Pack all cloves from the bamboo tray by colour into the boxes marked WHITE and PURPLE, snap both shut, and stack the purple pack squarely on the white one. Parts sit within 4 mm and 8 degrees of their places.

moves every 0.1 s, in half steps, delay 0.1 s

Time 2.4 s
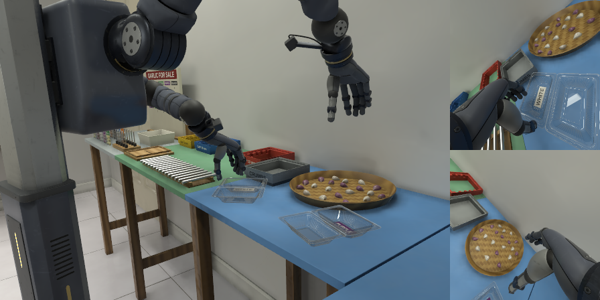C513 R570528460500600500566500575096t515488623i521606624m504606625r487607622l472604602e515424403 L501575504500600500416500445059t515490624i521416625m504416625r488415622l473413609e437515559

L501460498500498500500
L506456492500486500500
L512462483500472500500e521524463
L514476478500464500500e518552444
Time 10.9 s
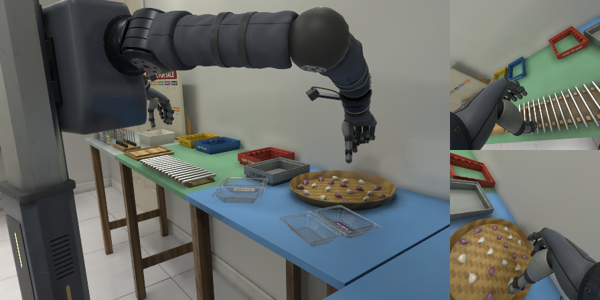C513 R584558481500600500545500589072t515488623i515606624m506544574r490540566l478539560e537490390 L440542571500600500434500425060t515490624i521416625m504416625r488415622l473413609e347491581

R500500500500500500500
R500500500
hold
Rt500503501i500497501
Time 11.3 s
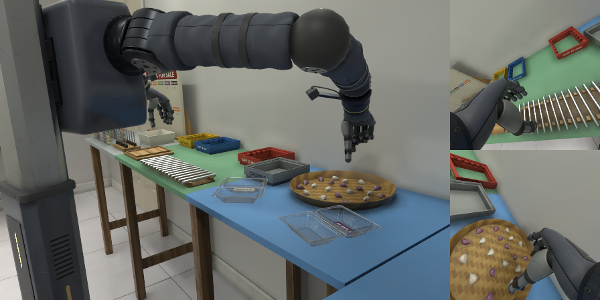C513 R584558481500600500544500590072t515488623i515606624m506544574r490540566l478539560e538491391 L440542571500600500434500425060t515490624i521416625m504416625r488415622l473413609e347491581

R500502500t500511502i500489502
R500504500t500511501i500489501
R500508500t500511500i500487497
R500514500t500509496i500489491
R498518499t500510491i501487483
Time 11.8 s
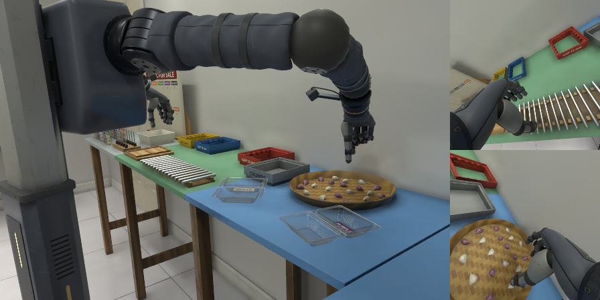C513 R584559481500600500544500590052t515500625i515591625m506544574r490540566l478539560e538491391 L440542571500600500434500425060t515490624i521416625m504416625r488415622l473413609e347491581

R498520499t501512483i501489486
R500522500t501509486i501490492
R500524500t500511491i500497498
R500526500t500508497i500495500
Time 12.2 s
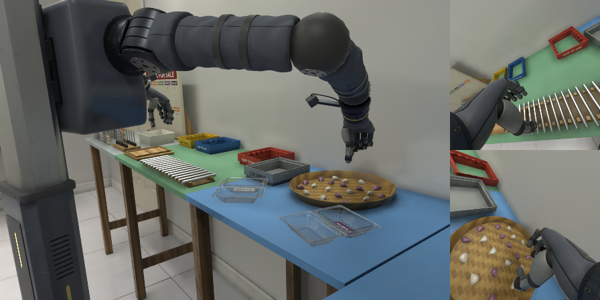C513 R584563481500600500544500590030t517515609i517575608m506544574r490540566l478539560e538492392 L440542571500600500434500425060t515490624i521416625m504416625r488415622l473413609e347491581

R500526500t500504499i501494499m500500499r500501499l501500499
R500526500t500498500i500498500m500501500
R500526500t500501500m500500501
R500524500t500503499i500496499m500500499
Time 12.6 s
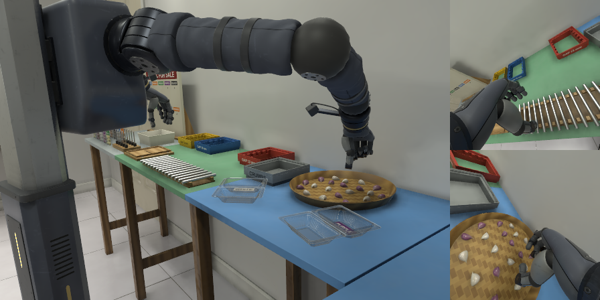C513 R584569481500600500544500590021t516521606i517569607m506544574r490540566l479539559e538494393 L440542571500600500434500425060t515490624i521416625m504416625r488415622l473413609e347491581

R500522500t501511497i502488496m500500497r500500497l500500498e504498506
R500520500t501501500i500501500m500499500r500500501l500500501
R500518500t500498501m500500502l500500501
R499520497m500500502
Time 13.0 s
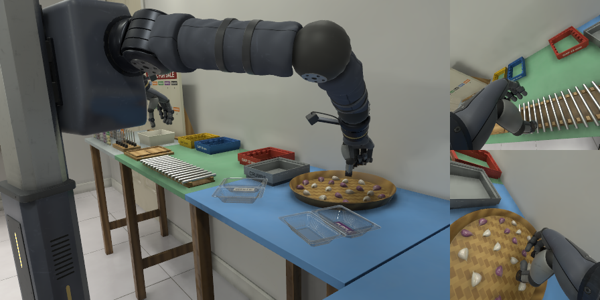C513 R584574481500600500544500590011t517527605i518563606m506543572r490540564l479539558e539494395 L440542571500600500434500425060t515490624i521416625m504416625r488415622l473413609e347491581

R500516500
R500514500
R500512500
R500510500
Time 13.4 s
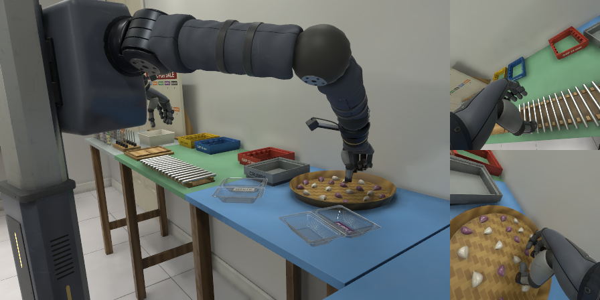C513 R584578481500600500544500590018t517524606i517570607m506543574r490541566l479539560e540496396 L440542571500600500434500425060t515490624i521416625m504416625r488415622l473413609e347491581

R500510500
R500508500
R500506500
hold
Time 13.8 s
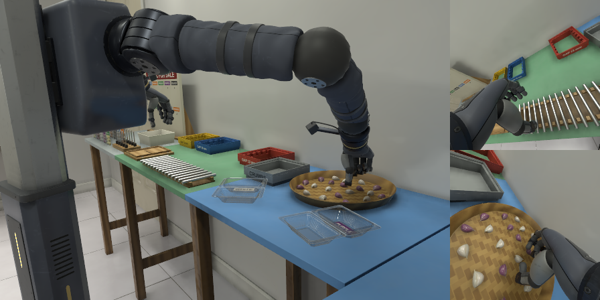C513 R584580481500600500544500590019t517523606i517570607m506544574r490541566l479539560e540497397 L440542571500600500434500425060t515490624i521416625m504416625r488415622l473413609e347491581

hold
hold
R500514500t500502500i500499500
R503530499t501507498i501494498m500500498r500500498l500500498
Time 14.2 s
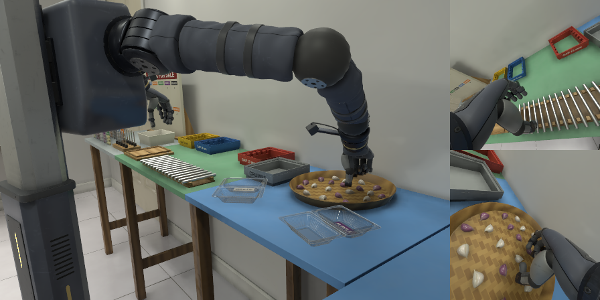C513 R584581481500600500544500590018t517523606i517570607m506543574r490541566l479539560e540497397 L440542571500600500434500425060t515490624i521416625m504416625r488415622l473413609e347491581

R503536497t500503499i500497499m500500499r500500499l500500499
R503530497t501508498i501493498m500500498r500500498l500500498
R500520500t500499501i500499501m500500501r500500501l500500501
R497514501t500497502i500502502
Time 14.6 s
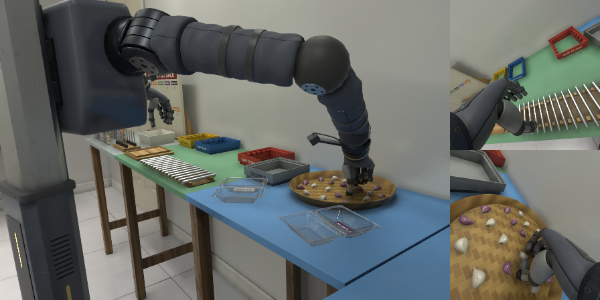C513 R584588481500600500544500590009t517530605i518564606m506543572r490540565l479539558e540500399 L440542571500600500434500425060t515490624i521416625m504416625r488415622l473413609e347491581

R498510499i499504502
R499508497t500497501
R501510498t500497501i499503501
Rt500496501i499504502
hold
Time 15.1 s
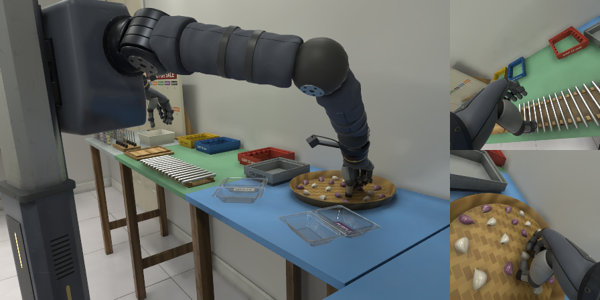C513 R584589481500600500544500590012t517528605i518566606m506543574r490540566l479539560e540500400 L440542571500600500434500425060t515490624i521416625m504416625r488415622l473413609e347491581

Ri499505502
R500508496t500501501i500499502
R500504496t500503501i500497501
R500500496t500503501
Rt500504500i500496501
Ri500496501
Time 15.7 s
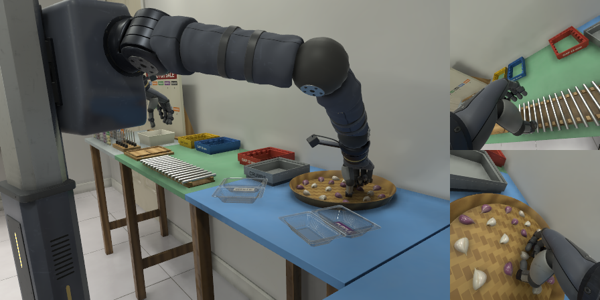C513 R584588481500600500544500590010t517529606i518564607m506543574r490540566l479539560e540500399 L440542571500600500434500425060t515490624i521416625m504416625r488415622l473413609e347491581

Rt500503500i500496501
Rt500502500i500495500
Rt500503500i500495500
Rt500499499i500499499
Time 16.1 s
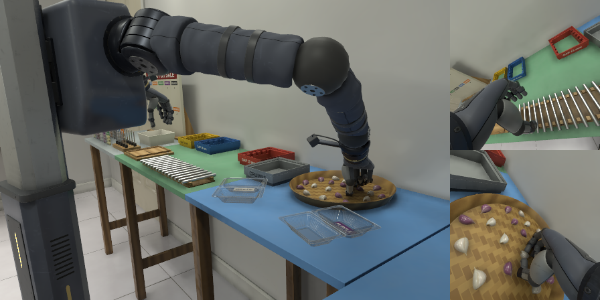C513 R584588481500600500544500590005t517532607i518560608m506543574r490540566l479539560e540500399 L440542571500600500434500425060t515490624i521416625m504416625r488415622l473413609e347491581

Rt501502498i501497498m500500498r500500498l500500498
R499502497t501503498m500500497r500500497l501500497
R500492500t501504499i501496499m500500497
R500482500t500503499m500500497r500500497l501501497
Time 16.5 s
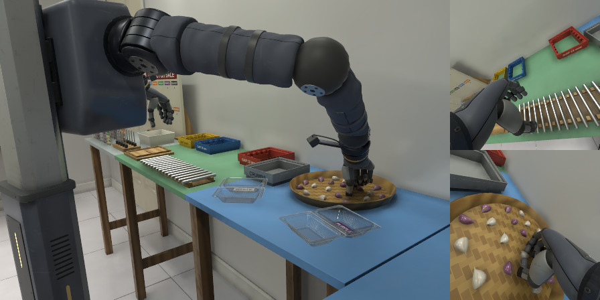C513 R584588481500600500544500590004t518533606i519560607m506544572r491540564l479539558e540500399 L440542571500600500434500425060t515490624i521416625m504416625r488415622l473413609e347491581

R497464501501498498500t500503499i501495498m500500497r499500497
R491450500500494500500t500504499m500500497l500500498
R470444500500484500500m500500497r500500497l500500498
R447448501500472500500
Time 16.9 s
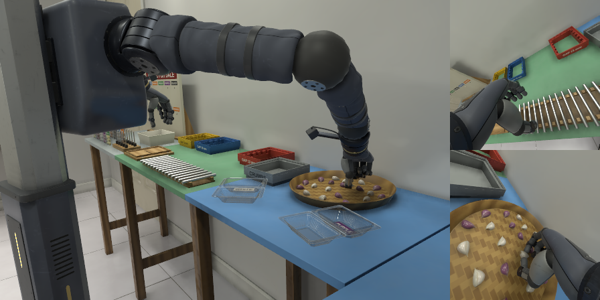C513 R583580481500600500541500591003t518533606i519559608m506544568r490540561l479540555e539496395 L440542571500600500434500425060t515490624i521416625m504416625r488415622l473413609e347491581

R436464500500466500500m500500497r500501497l500501498
R433480499500464500500
R431494498499464502500
R432498501501462503500m500501499r500501499l500501499
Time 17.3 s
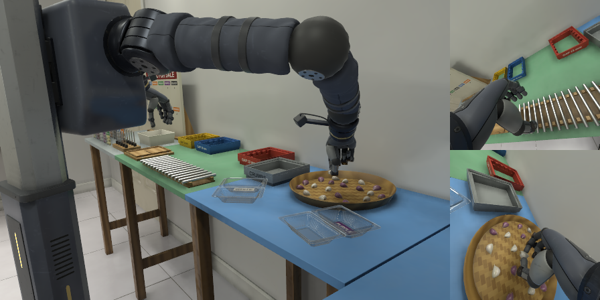C513 R570573481501600500520500598003t518533606i519559608m506544565r490541558l479541552e537493391 L440542571500600500434500425060t515490624i521416625m504416625r488415622l473413609e347491581

R432500501501462503500
R433500499500464500500
R432500501500464500500
R432500501499464502500
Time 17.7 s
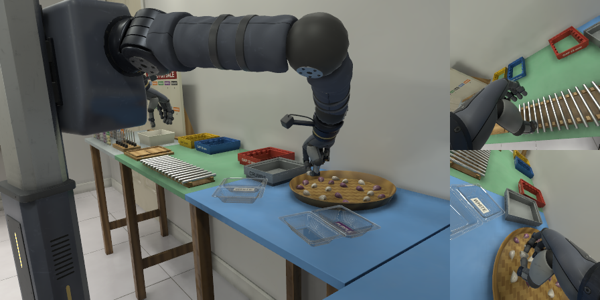C513 R555573480500600500492500600004t518533606i519559608m506545564r490542557l478542551e536492389 L440542571500600500434500425060t515490624i521416625m504416625r488415622l473413609e347491581

R432500501499464502500
R433500499500464500500
R431500498500464500500
R430500500499462502500
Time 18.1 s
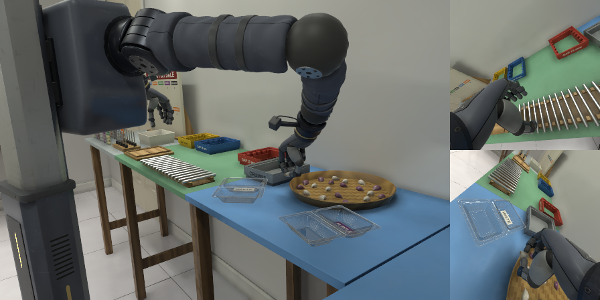C513 R540573481501600500465500594004t518533606i519559608m506545564r490542557l478542551e536492388 L440542571500600500434500425060t515490624i521416625m504416625r488415622l473413609e347491581

R432500501499462502500
R433500499500464500500
R433502499500464500500
R432506501499464502500e511510520
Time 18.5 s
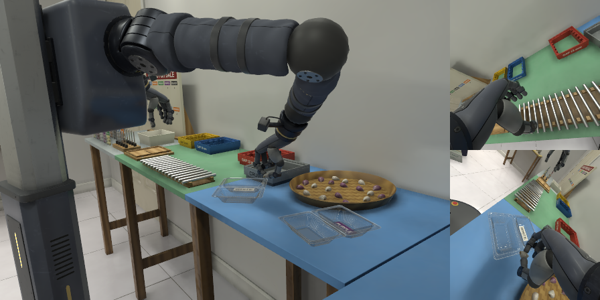C513 R525573480501600500440500580004t518533606i519559608m506545564r490542557l478542551e537494390 L440542571500600500434500425060t515490624i521416625m504416625r488415622l473413609e347491581

R435514500499464502500e513512525
R438524501500466500500
R450540500500474500500
R465550500500482500500
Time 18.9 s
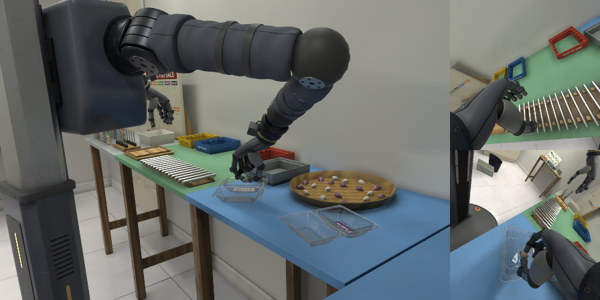C513 R511576480500600500421500561004t518533606i519559608m506545564r490542557l478542551e539498396 L440542571500600500434500425060t515490624i521416625m504416625r488415622l473413609e347491581

R483544499
R496534498
R500518500
R500506500
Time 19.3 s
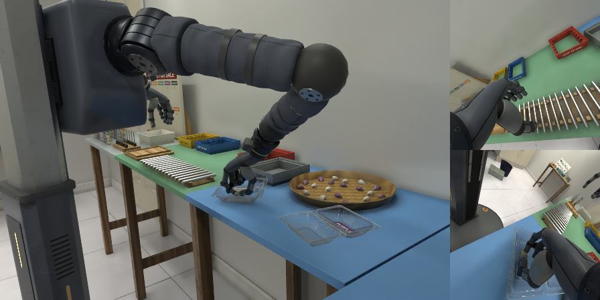C513 R506585480500600500416500554004t518533606i519559608m506545564r490542557l478542551e540503400 L440542571500600500434500425060t515490624i521416625m504416625r488415622l473413609e347491581

R500500500500500500500
hold
Rt500503499i500496498r500501500
Rt500501500i500499500
R500498500t500499500i500501500r500499500
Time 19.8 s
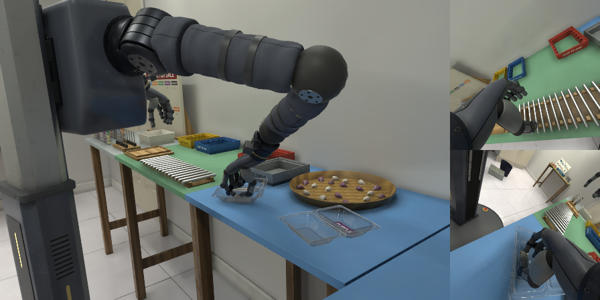C513 R506586480500600500416500554004t518533606i519559608m506545564r490542557l478542551e540503400 L440542571500600500434500425060t515490624i521416625m504416625r488415622l473413609e347491581

R500496500t500497501i500502500r500499500
R502492501t500496500i500503500
R503478499t500495501i500504500
R509464500500502500500t499492501i499509500m500499505r500498503l500499501
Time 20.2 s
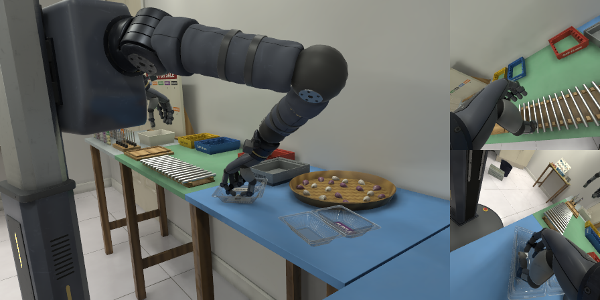C513 R506585480500600500416500554008t518530607i519561608m506545564r490541557l478542551e540503400 L440542571500600500434500425060t515490624i521416625m504416625r488415622l473413609e347491581

R537452501503512499500t499494500i498508499m500499507r500499506l500498505
R568450504503524497500t499497499m500499507l500499504
R590462504503532497500m500500505r500499503
R601480503503536497500m500500503r500500502l500500502
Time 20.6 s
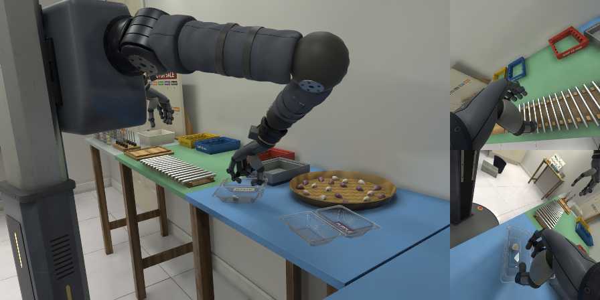C513 R514576481502600501421500562019t517523607i517570608m506543570r490540562l478540555e539497395 L440542571500600500434500425060t515490624i521416625m504416625r488415622l473413609e347491581

R607492505504536495500m500500502r500500502
R607498505505536493500r500501503l501499503
R607498505505538493500l501499503
R608500504503538493500l500500501
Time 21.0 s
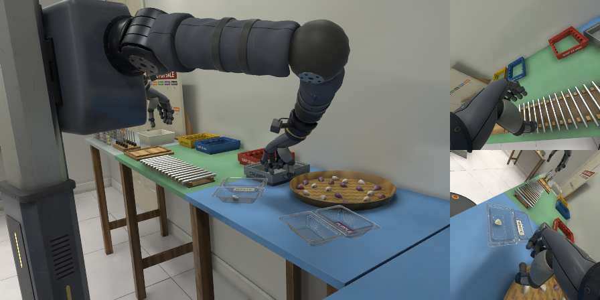C513 R537573482505600504441500581019t517523607i517571608m506543574r491540565l478540558e537494391 L440542571500600500434500425060t515490624i521416625m504416625r488415622l473413609e347491581

R605500505502538495500l500500501
R604500506503536493500
R607500505503536493500
R607500505501538492500e512504523
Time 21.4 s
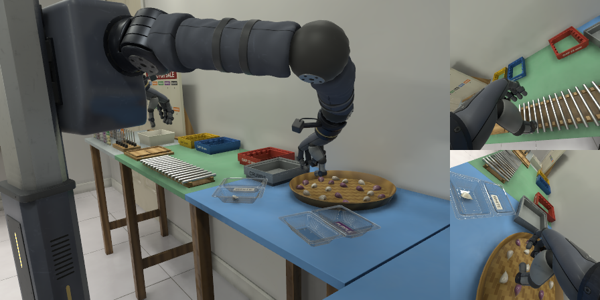C513 R561573483510599504466500594019t517523607i517571608m506543574r491541566l479539560e538495392 L440542571500600500434500425060t515490624i521416625m504416625r488415622l473413609e347491581

R604502506501538492500e514504528
R605502509501536492500
R604510506499536493500
R600516507499536493500
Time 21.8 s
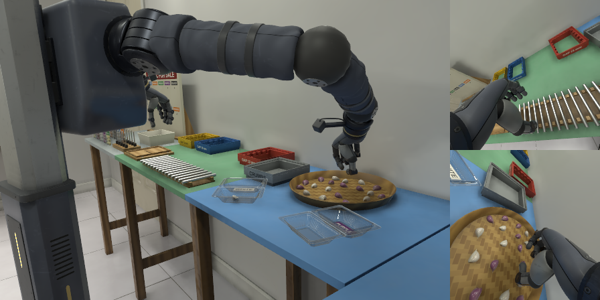C513 R585573484516599501494500600019t517523607i517571608m506543574r491541566l479539560e541497399 L440542571500600500434500425060t515490624i521416625m504416625r488415622l473413609e347491581

R583524504499530493500
R564532504501522494500
R536534503500512496500
R514530502499506497500
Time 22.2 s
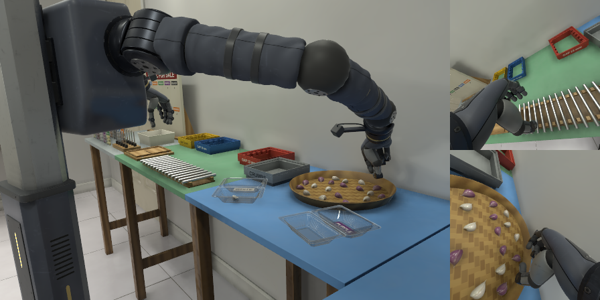C513 R604578485519598497517500599019t517523607i517571608m506543574r491541566l479539560e543502408 L440542571500600500434500425060t515490624i521416625m504416625r488415622l473413609e347491581

R504518500
R501508498
hold
hold
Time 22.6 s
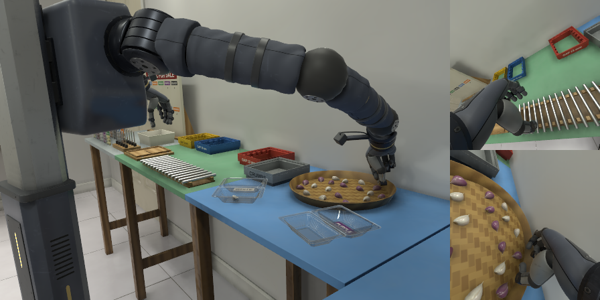C513 R606583485520598496520500598019t517523607i517571608m506543574r491541566l479539560e543504410 L440542571500600500434500425060t515490624i521416625m504416625r488415622l473413609e347491581

R499516502t501504500i501496500
R497532501t501505500i501495500
R497530501i500495500
R500520500i500495500
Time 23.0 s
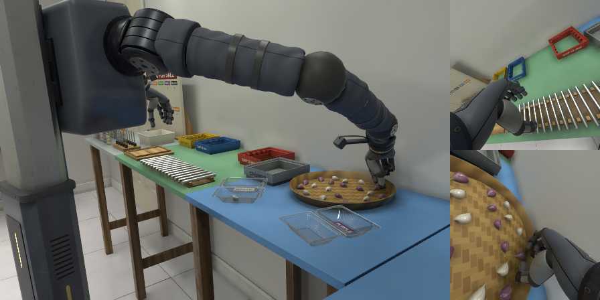C513 R606586485520598496519500598014t517526607i518567608m506543574r491541566l479539560e543506412 L440542571500600500434500425060t515490624i521416625m504416625r488415622l473413609e347491581

R500510500t500502500i501495500
Rt500502500i501496501
Rt500503500i500496501
Rt500503500i500496501
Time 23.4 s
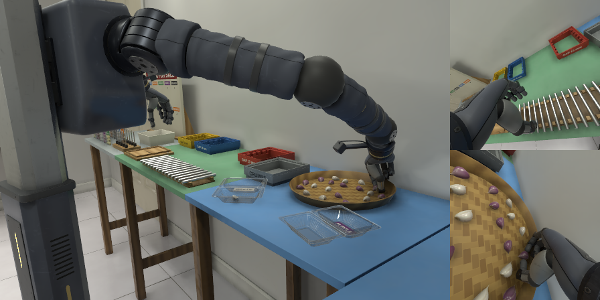C513 R606588486521598496520500598008t518529607i518562607m506543574r491541566l479539560e543507413 L440542571500600500434500425060t515490624i521416625m504416625r488415622l473413609e347491581

Rt500504500i500495501
Rt500500499i500500501
Rt500501498i500498499m500500499r499500499l500500499
R500506496t501503498i501497498m500500497r499500497l501500497
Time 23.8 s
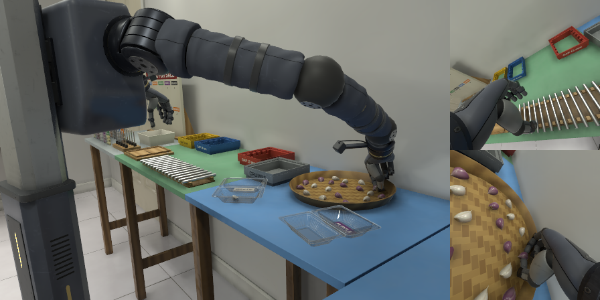C513 R606588486521598496520500598005t517531607i518559608m506543574r491541566l479539560e543507413 L440542571500600500434500425060t515490624i521416625m504416625r488415622l473413609e347491581

R499498497
R499486497t500504499i500496499m500500497r500500497l501501497
R497466497i500496499m500500497r500500497
R491452492t500504499m500500497l500500498
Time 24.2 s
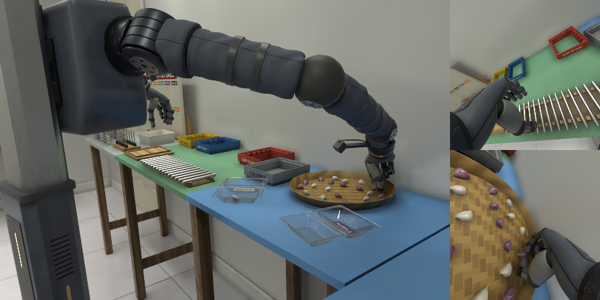C513 R606587485520598496519500598002t518533606i519558607m506543571r490540563l479539557e543506412 L440542571500600500434500425060t515490624i521416625m504416625r488415622l473413609e347491581

R473446473501498503500i501496499m500500497r500500497l500500498e494456449
R451450452502496505500m500500497l500500498
R436464437501496507500t500504498m500500497r500501497l500501498
R428480429501496507500t500505498i500496498m500501498l500501498
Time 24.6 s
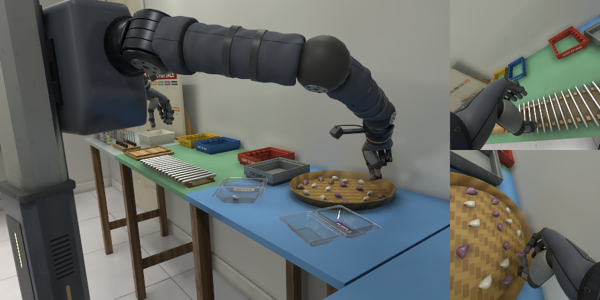C513 R600576480519598497518500598002t518533607i519557608m507543567r490540560l479540554e542498401 L440542571500600500434500425060t515490624i521416625m504416625r488415622l473413609e347491581

R427490428501494507500
R427498428500494509500m500501499r500501499l500501499
R427500428500494509500
R427500428500494509500
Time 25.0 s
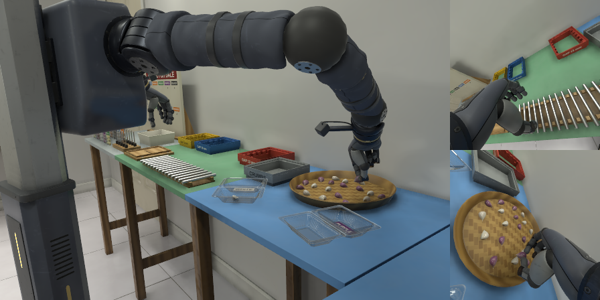C513 R584573464514599498514500599002t518534607i518557608m507544564r490541558l478541552e534489385 L440542571500600500434500425060t515490624i521416625m504416625r488415622l473413609e347491581

R427500428501496507500
R428500429501496507500
R427500428500494509500
R427500428500494509500
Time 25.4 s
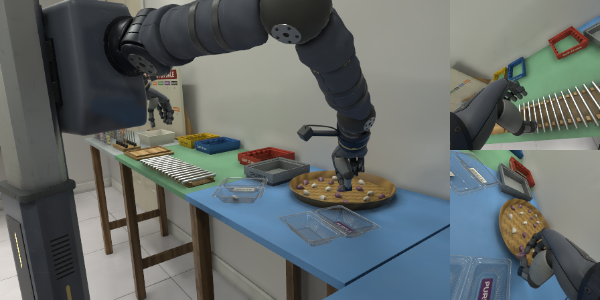C513 R568573449510600499511500599002t518533607i518557608m507545564r490542557l478542552e524479374 L440542571500600500434500425060t515490624i521416625m504416625r488415622l473413609e347491581

R428504429501496507500e446474459
R428508429501496507500e443486460
R431516433500494509500
R438528438499494506500
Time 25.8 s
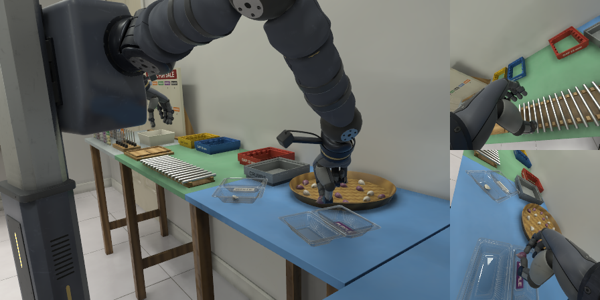C513 R551574433504600500507499600002t518533607i518557608m507545564r490542557l478542552e512473364 L440542571500600500434500425060t515490624i521416625m504416625r488415622l473413609e347491581

R454540456500496504500
R471548472498498504500
R487544485
R497532497
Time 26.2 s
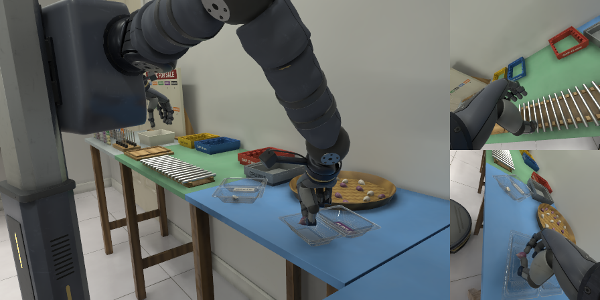C513 R540582423501600500505500600002t518533607i518557608m507545564r490542557l478542552e506475360 L440542571500600500434500425060t515490624i521416625m504416625r488415622l473413609e347491581

R502516501
R500504500
R500500500
hold
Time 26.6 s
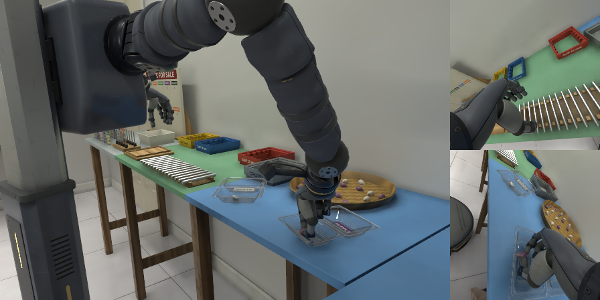C513 R540587422500600500504500600002t518533607i518557608m507545564r490542557l478542552e508478361 L440542571500600500434500425060t515490624i521416625m504416625r488415622l473413609e347491581

hold
hold
Re490510493
hold
Re484520491
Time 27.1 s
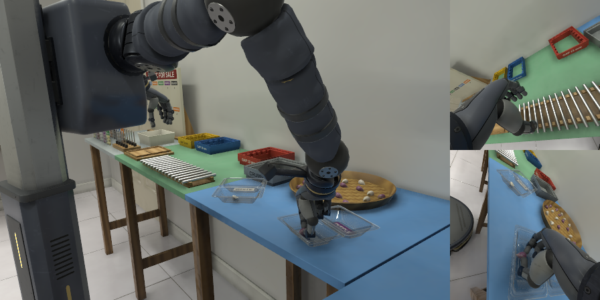C513 R540587422500600500504500600002t518533607i518557608m507545564r490542557l478542552e507479361 L440542571500600500434500425060t515490624i521416625m504416625r488415622l473413609e347491581

Re479524489 Le502492501
Rt500502499i500498499
R500498500t500501500i500499500
R498498499t500498500i500502500
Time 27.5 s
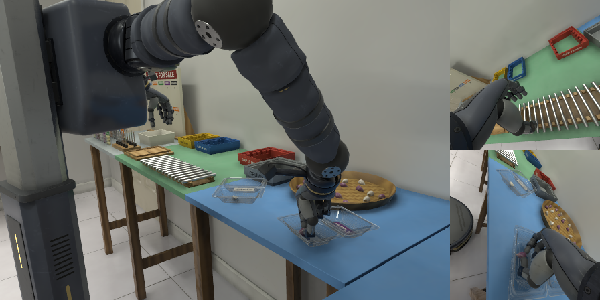C513 R540587422500600500504500600002t518533607i518557608m507545564r490542557l478542552e504482359 L440542571500600500434500425060t515490624i521416625m504416625r488415622l473413609e347490581

R500496500t500497500i500503500
R500486500t500496500i499504500
R501472503t500492500i499510500m500499503r500500502l500500501
R510458517500508500500t499492501i498510500m500500506r500499504l501498505
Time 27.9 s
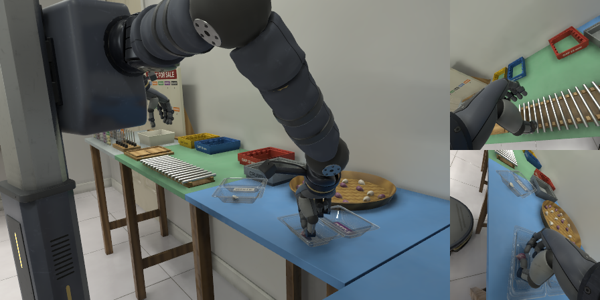C513 R540585422500600500504500600007t518530607i518560608m507545564r490542557l478542552e503481358 L440542571500600500434500425060t515490624i521416625m504416625r488415622l473413609e347490581

R525448542500520500500t499495500i499508500m500500506r500499503l500499504
R537456560500528500500m500500506r500500502
R542472569500532500500t500500499m500499504r500500502l501499503e548478530
R540486563500530500500m500500503e556478538
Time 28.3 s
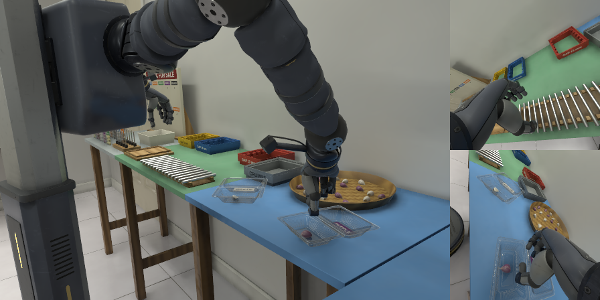C513 R545575430500600500517500599019t517523607i517570608m507544571r490541561l478540556e506475360 L440542571500600500434500425060t515490624i521416625m504416625r488415622l473413609e347490581

R530494550500524500500r500500502l501499503e551480538
R520498539502520501500r500500502e542484534
R518498534502518501500r500500502e535488531
R519498532500516500500r500500502e524504519
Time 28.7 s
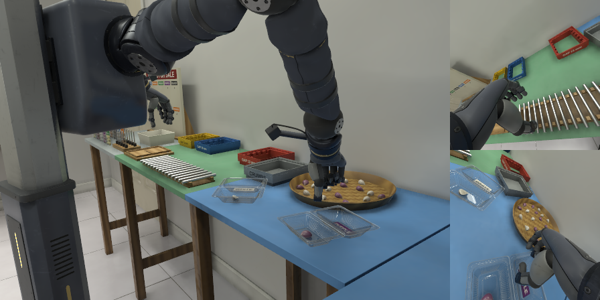C513 R552574442500600500535500594019t517523606i517571608m506544574r490541564l479539559e517471368 L440542571500600500434500425060t515490624i521416625m504416625r488415622l473413609e347490581

R525500542500520500500
R537500555501528498500r500499501
R544500565500534500500
R547498573500536500500
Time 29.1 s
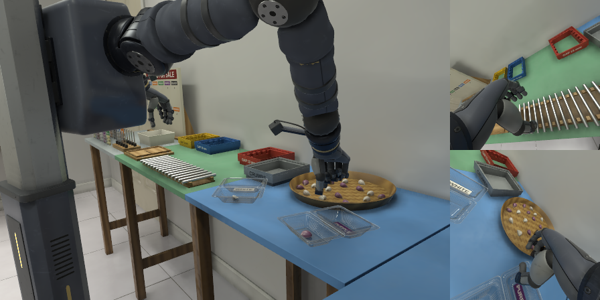C513 R557574451500600500549500587019t517523606i517571608m506544574r490541566l479539560e522476372 L440542571500600500434500425060t515490624i521416625m504416625r488415622l473413609e347490581

R547498577501538498500
R549498578501538498500
R547500577500538500500
R547502577500538500500
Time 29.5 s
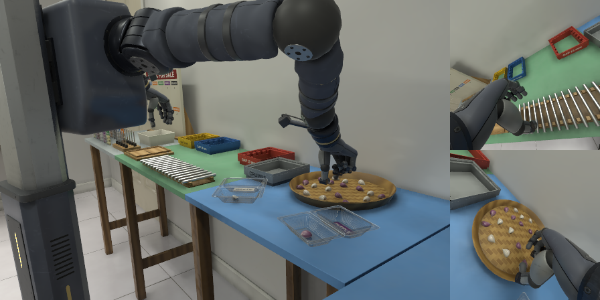C513 R568573468500600500571500570019t517523606i517571608m506544574r490540566l479539560e532487382 L440542571500600500434500425060t515490624i521416625m504416625r488415622l473413609e347490581

R547504577501538498500
R545510577501536498500
R541518570498532499500
R533530558498528499500
